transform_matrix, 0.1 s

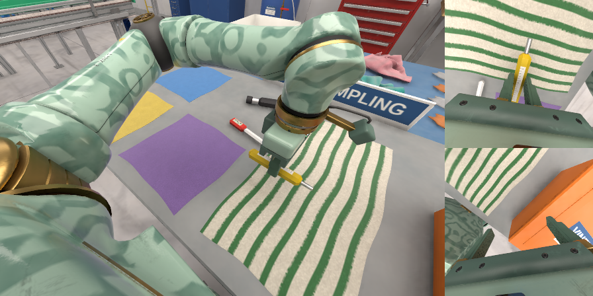R 389 -181 211, 0 1 -100, 85 -53 0, 110. L 425 100 82, 1 0 -100, -100 0 -1, 21. Base. Head 40 49. Camera 192 50 376, 50 43 -75, 65 -76 0
right matrix: 0.529 0.849 0.004 0.389 0.849 -0.529 0.006 -0.181 0.008 0.001 -1.000 0.211; gripper: 0.110
left matrix: -0.002 -1.000 0.007 0.425 -1.000 0.003 0.004 0.100 -0.004 -0.007 -1.000 0.082; gripper: 0.021
base: 0.000 0.000 0.000
head: 0.701 0.849

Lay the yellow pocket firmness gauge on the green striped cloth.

right matrix: 0.649 0.761 0.005 0.387 0.761 -0.649 0.006 -0.185 0.007 0.000 -1.000 0.213
left matrix: -0.004 -1.000 0.008 0.418 -1.000 0.004 -0.001 0.071 0.001 -0.008 -1.000 0.077; gripper: 0.013
head: 0.699 0.848
